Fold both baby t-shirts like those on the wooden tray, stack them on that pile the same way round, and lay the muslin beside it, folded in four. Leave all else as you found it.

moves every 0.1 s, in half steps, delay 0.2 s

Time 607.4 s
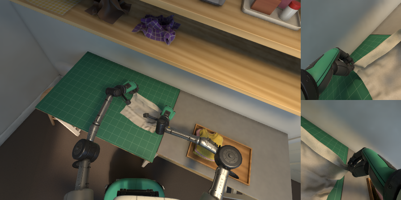C560 R548721349514595527544469584000t515546621i520558625m504555624r487552622l473554609e603662272 L496722386521595522434530431000t516454622i522443625m505447624r487450621l473448610e445690281

hold
R496500495497500501500 L496500495499498502500
R492502490496500502500 L492502490498498503500
R488502485495498504500 L490504486495500504500
R486504484493498503500 L489504483495500504500
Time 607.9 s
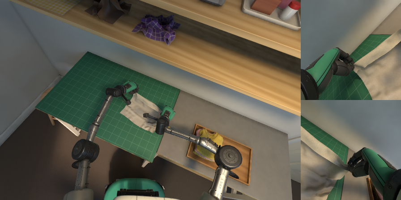C560 R548721349514595527544470585000t515546621i520558625m504555624r487552622l473554609e602662272 L496722386520596522434530431000t516454622i522443625m505447624r487450621l473448610e444690281

R486506484493500503500 L488506482495500504500
R486508484492500505500 L486508481494498506500
R485508483491498503500 L485508483493498507500
R486510481491498503500 L486508481493500507500e479498496
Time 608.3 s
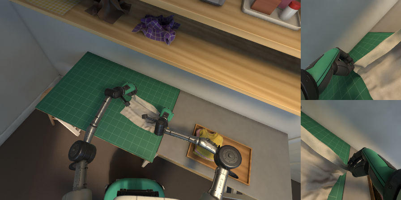C560 R545722345512597522544475586000t515546621i520558625m504555624r487552622l473554609e602663272 L493724382517597519434525429000t516454622i522443625m505447624r487450621l473448610e440691280

R484512480492498505500e496498502 L484512480491500506500e478498493
R484516480491498506500 L484512480491498506500
R483516482491498503500 L486514481491498506500
R486520481491500503500 L487518480493500507500
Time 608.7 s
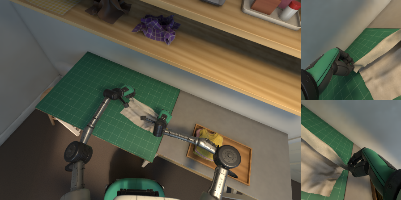C560 R542725341508598517544482588000t515546621i520558625m504555624r487552622l473554609e602663272 L490726378512598513433518428000t516454622i522443625m505447624r487450621l473448610e436692279

R486520481492500505500 L484522480493500507500
R486522481492498505500 L486522481491500506500
R486522484491498503500 L488524482491498506500
R488524485491498503500 L489522483493498507500
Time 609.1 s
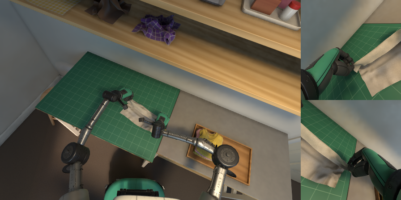C560 R538729337505599510544488589000t515546621i520558625m504555624r487552622l473554609e601665273 L486730374507599508433511426000t516454622i522443625m505447624r487450621l473448610e433693277

R490522486492500505500 L488522485493498507500
R490522486495500504500 L490520486491500506500
R490520489493498503500 L493520488494500506500
R492520490493498503500 L495520490494498506500
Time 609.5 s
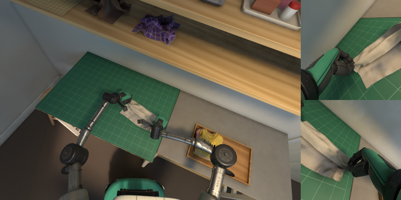C560 R536734334502600504543495590000t515546621i520558625m504555624r487552622l473554609e600667274 L483735370502600503434503425000t516454622i522443625m505447624r487450621l473448610e431694276

R494518491 L492520490494498506500
R494518491496498502500e496502502 L494518491495500504500
R494516494496498502500 L494516494496500502500
R496512495496500502500 L496514495496498502500
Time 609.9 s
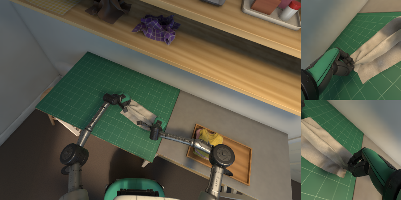C560 R534738332500600501542499591000t515546621i520558625m504555624r487552622l473554609e600669274 L482739368498600498435497424000t516454622i522443625m505447624r487450621l473448610e431694276

R498508496
L499502497499500502500
hold
hold
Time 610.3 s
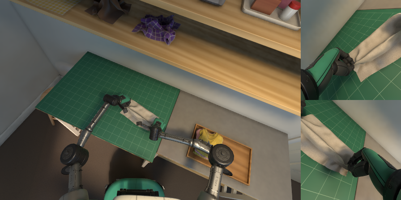C560 R533741331499600498542502591000t515546621i520558625m504555624r487552622l473554609e599670274 L481742367497600496435495424000t516454622i522443625m505447624r487450621l473448610e431695276

hold
R499502497 L498502499
R499504494501500498500 L498504496
R497506493 L497506493
R495506492 L495508492501500498500
R495508492 L495510492
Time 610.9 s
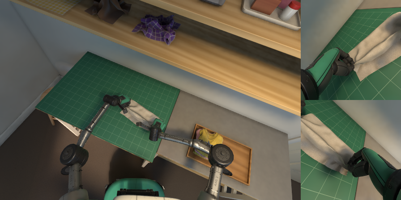C560 R533742330500600499542501591000t515546621i520558625m504555624r487552622l473554609e599670274 L481743366497600496435495424000t516454622i522443625m505447624r487450621l473448610e431695276

R497508493503500499500 L497510493501500498500
R501510496 L498512496503500499500
R501510498 L499512497504500498500
R500510500 L499512497
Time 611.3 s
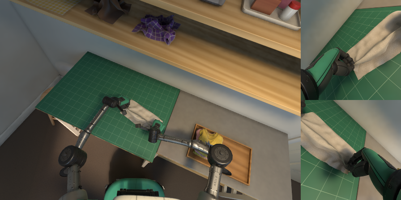C560 R532743329500600500542500591000t515546621i520558625m504555624r487552622l473554609e599671275 L480745365498600497435496424000t516454622i522443625m505447624r487450621l473448610e429697274

R498510499 L498510499502500497500
R498510499 L498510499505500496500
R500508500i500487496 L500508500i498514495
R499504497t502508496i500491497m500498499r500502500l500502500 L498504499t501489495i498510496m500503498r500497500l500498500
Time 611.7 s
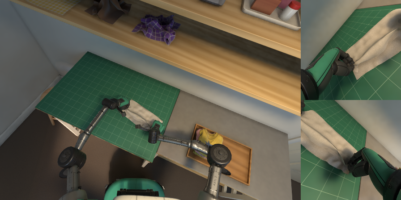C560 R532746329500600500542500591000t515546621i520558625m504555624r487552622l473554609e598672275 L480747365499600499435499424000t516454622i522443625m505447624r487450621l473448610e428699273

R499500494t500497501i500497499m500503500r500506500l500506500 L498500496t499501500i499504499m499499500r500494500l500495500
R499500494t500486503i500505500m500508501r500511500l500508500 L496500495t499514502i500494500m499490501r500489500l499488500
R497500493t500487504i500503501m500506502r500507500 L496500495t499511502i500499500m500495501r500494500l499493500
R497500493t500483503i500509501m500509501r500509500l500509500 L496500495t499515502i500493500m500491501r500492500l500492500
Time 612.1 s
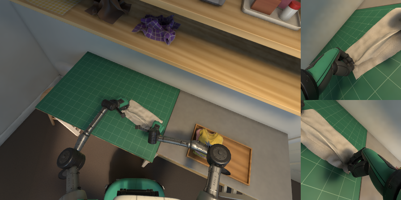C560 R532746328500600500542500591000t515544621i521558625m504556624r487556622l473558609e598673275 L480748365500600501435501424000t516455622i521443625m504446625r487446621l473445610e427700272

R497498493t500494501i500503501m500503501r500503500l500504500 L495498492t500505501i500498500m500498500r500497500l501497500
R497498493t500493500i500507500m500507500r500507500l500508500 L495498492t500507500i500493500m500493500r500492500l501492500
R497498493t500500499i500501500m500501500r500501500l500502500 L494498494t500501500i500498500m500498500r500498500l500498500
R497500493t500495500i500506500m500506500r500506500l500506500 L496500495t500506500i500494500m500494500r500493500l500493500
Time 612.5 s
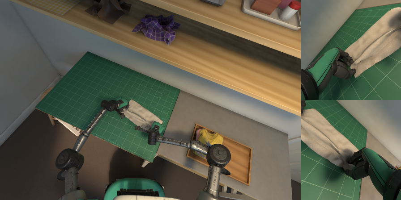C560 R532747327500600500542500591021t515528625i521564626m504565626r487565622l473566609e598673275 L479748363500600501435501424017t515469625i521438625m504438625r487438621l473436610e425700271

R497500493t500499500i500501500m500501500r500501500l500501500 L496500495t500502500i500498500m500498500r500498500l500498500
R497500493t500493500i500506500m500506500r500507500l500506500 L496500495t500507500i500493500m500493500r500493500l500493500
R497498493t500493500i500506500m500506500r500507500l500507500 L494500494t500508500i500492500m500492500r500492500l500492500
Rr500506500
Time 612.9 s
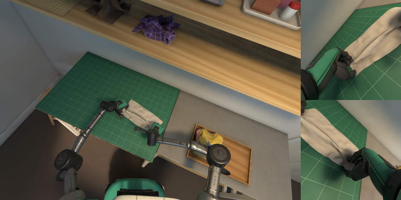C560 R531747326500600500542500591029t515525624i521569626m504569626r487569622l473571609e598673275 L478748362500600501435501424026t515474624i521433625m504433625r487432621l473430610e424701270

hold
hold
hold
R499492502501498498500t500504500i500496500m500496500r500497500l500498500 L501494498501502498500t500496500i500503500m500503500r500503500l500501499
R498482503503496499500t500505499i500497499m500498499r500493500l500493500e500484500 L501488498t501496500i500501500m500501500r500506500l500506499
